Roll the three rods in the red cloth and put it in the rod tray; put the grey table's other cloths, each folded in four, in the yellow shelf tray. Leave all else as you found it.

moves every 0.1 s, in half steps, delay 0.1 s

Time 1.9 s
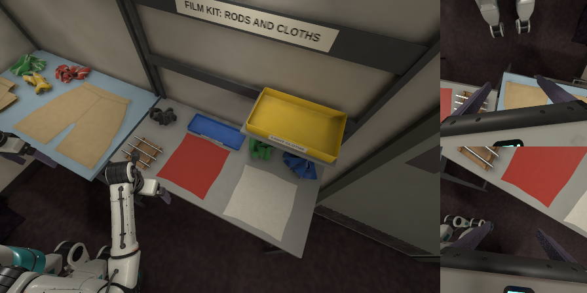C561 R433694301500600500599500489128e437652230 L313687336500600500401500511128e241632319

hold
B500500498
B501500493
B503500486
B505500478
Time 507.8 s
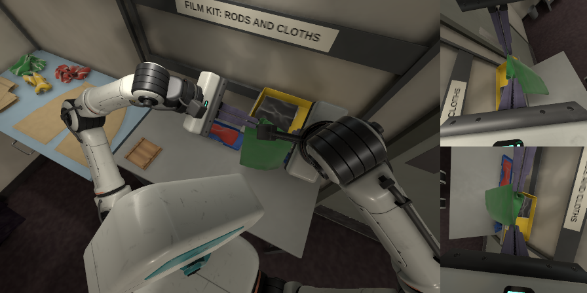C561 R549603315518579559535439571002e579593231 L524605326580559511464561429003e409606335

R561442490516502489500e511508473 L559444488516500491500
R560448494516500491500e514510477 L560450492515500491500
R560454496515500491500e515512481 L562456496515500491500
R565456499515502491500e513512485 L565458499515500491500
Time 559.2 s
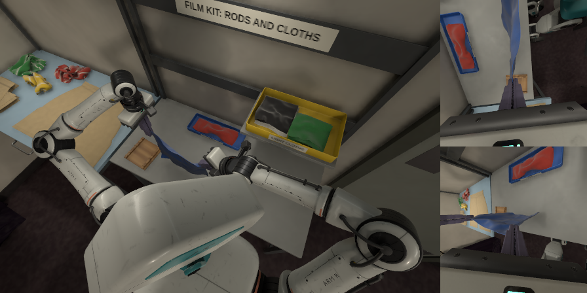C561 R482673329448574542558567454002e573598257 L428670361496600503456500410002e370634329

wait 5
R502500500 L500504500
R502502500 L502508500
R502502498 L502510502502502500500
R502502498 L503512504
R502502500 L503514504
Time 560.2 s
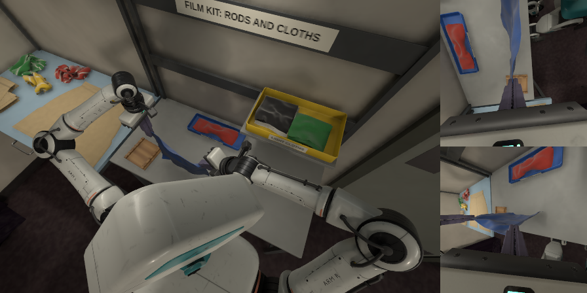C561 R482674329448574542558567454002e573598257 L429671361496600503455501410002e370635328

R502506500 L505516503
R502508500 L505520505
R502508500500502500500 L506522509502500500500
R502512502 L507524513504500499500
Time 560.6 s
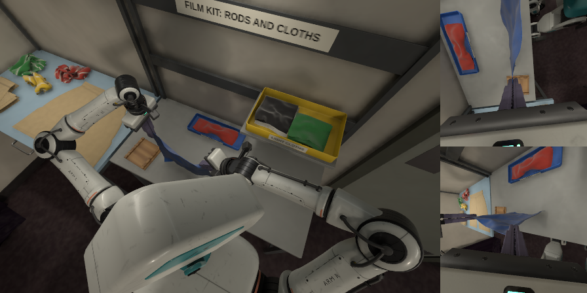C561 R483675329448574542558567454002e573598257 L429675362496600503455501411002e370636329

R505516507 L507526517506500499500
R510522518500502500500 L511528524508502498500
R514528528 L514528528508502498500
R516532531500504500500 L516530531510500498500
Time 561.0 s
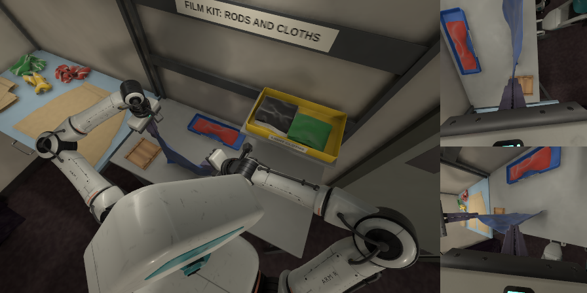C561 R484678331448574542558567453002e572598259 L431681366496600507455505411002e370638329

R519534533 L517534533510500498500
R517534535500506500500 L517534535510500498500
R517536535500506502500 L518536537511500496500
R519540535500506500500 L517536535511500496500
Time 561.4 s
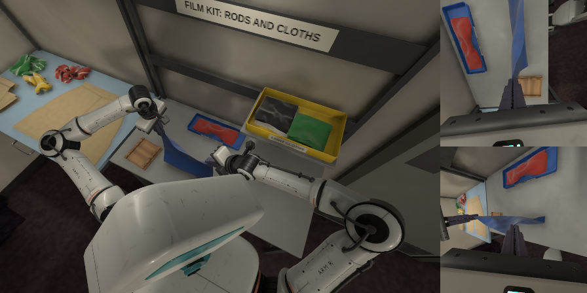C561 R488686338449574544556567451002e572602264 L435688373497599514455511411002e371639331

R519540535502506500500 L517538533512500498500
R517538533502508500500 L517538533510500498500
R517538533500508500500 L514536532509500496500e505502505
R516538531 L514536530509500496500
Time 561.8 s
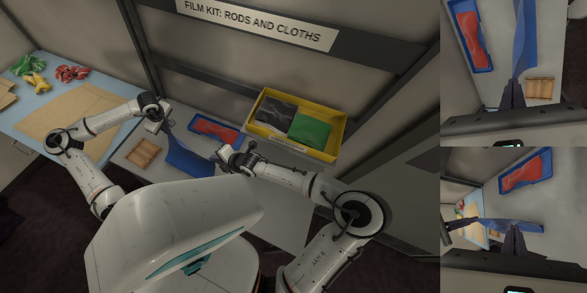C561 R492695346451574546554567449002e570604270 L439696381499598521455519413002e373641333

R518538529500504500500 L514534528510500498500
R516536527500506500500 L513534526508498498500
R513532524 L511530524507498496500
R511528522500504500500 L508528521506500499500
